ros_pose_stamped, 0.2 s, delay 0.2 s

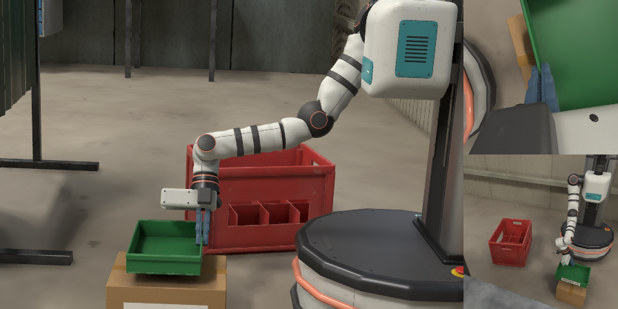R 460 -34 211, 0 52 -86, 100 0 0, 3. Camera 428 1570 816, -2 -97 -24, -100 1 4
pose: {position: {x: 0.4598, y: -0.0345, z: 0.2106}, orientation: {x: -0.681, y: -0.681, z: -0.190, w: 0.191}}
gripper: {position: 0.0031}

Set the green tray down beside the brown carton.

pose: {position: {x: 0.4516, y: -0.0188, z: 0.1850}, orientation: {x: -0.681, y: -0.681, z: -0.193, w: 0.189}}
gripper: {position: 0.0000}
